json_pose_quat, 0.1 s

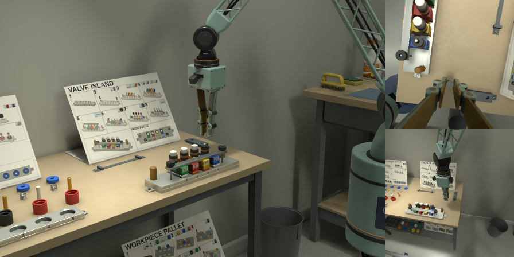R 52 -664 100, -2 -1 -100, -59 -81 2, 21. Base. Camera 1758 -305 621, -93 -23 -28, -23 97 -2
{"arm": {"position": [0.052, -0.664, 0.100], "rotation": [0.007, 0.951, -0.308, -0.011], "gripper": 0.021}, "base": [0.000, 0.000, 0.000]}

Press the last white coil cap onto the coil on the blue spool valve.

{"arm": {"position": [0.113, -0.656, 0.120], "rotation": [0.001, 0.967, -0.253, 0.001], "gripper": 0.000}}
